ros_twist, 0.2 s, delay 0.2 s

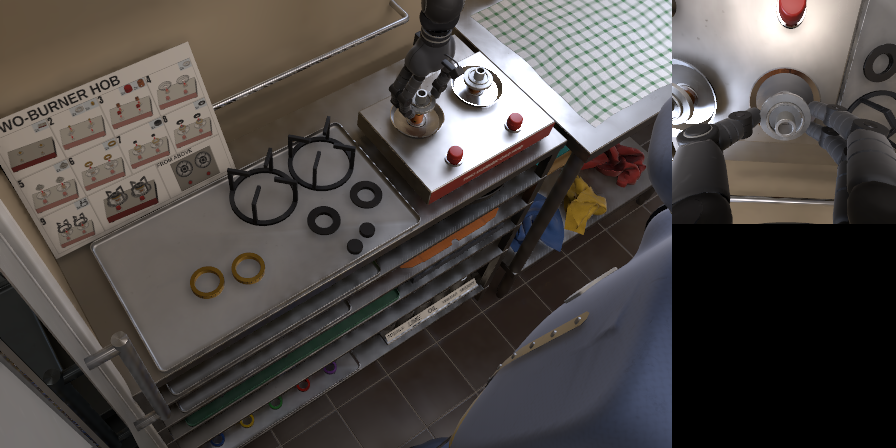R 682 -426 133, 0 0 -100, 19 98 0, 58, tips 0 -41 177, 15 40 178, -15 40 178. Base. Camera 143 457 1229, 34 -40 -85, -71 -70 4

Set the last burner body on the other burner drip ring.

twist: {linear: {x: -0.004, y: 0.001, z: -0.039}, angular: {x: 0.00, y: 0.00, z: 0.00}}
gripper: {position: 0.044}
thumb: {thumb_x: 0.000, thumb_y: 0.000, thumb_z: 0.000}
index: {index_x: 0.000, index_y: 0.000, index_z: 0.000}
middle: {middle_x: 0.000, middle_y: 0.000, middle_z: 0.000}
cmd_vel: {linear: {x: 0.000, y: 0.000}, angular: {z: 0.00}}
